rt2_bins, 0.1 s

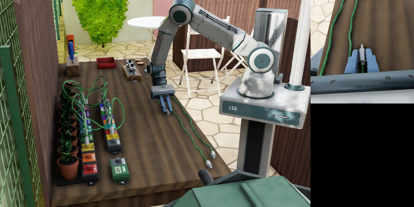R 208 -359 15, 53 52 -67, 70 -71 0, 15. Base. Camera 1598 255 699, -83 -40 -39, -44 90 0

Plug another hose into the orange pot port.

0 129 128 138 127 130 130 255 128 128 128
